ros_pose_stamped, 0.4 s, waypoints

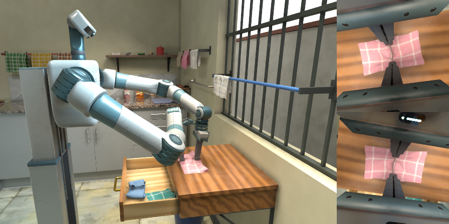R 549 -14 851, 17 0 -99, 0 -100 0, 3. L 636 -12 847, -11 0 -99, 0 100 0, 2. Base. Camera 303 -1086 1372, 15 96 -23, 99 -16 -1
right_pose: {position: {x: 0.5494, y: -0.0138, z: 0.8508}, orientation: {x: -0.996, y: 0.000, z: -0.086, w: 0.001}}
right_gripper: {position: 0.0027}
left_pose: {position: {x: 0.6355, y: -0.0124, z: 0.8472}, orientation: {x: -0.002, y: -0.998, z: -0.002, w: 0.056}}
left_gripper: {position: 0.0019}
base: {forward: 0.0000, left: 0.0000, turn_left: 0.000}

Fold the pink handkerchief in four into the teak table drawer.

right_pose: {position: {x: 0.5419, y: -0.0103, z: 0.9146}, orientation: {x: -0.995, y: 0.004, z: -0.097, w: 0.002}}
right_gripper: {position: 0.0054}
left_pose: {position: {x: 0.6295, y: -0.0084, z: 0.9119}, orientation: {x: 0.001, y: -0.999, z: 0.002, w: 0.054}}
left_gripper: {position: 0.0000}
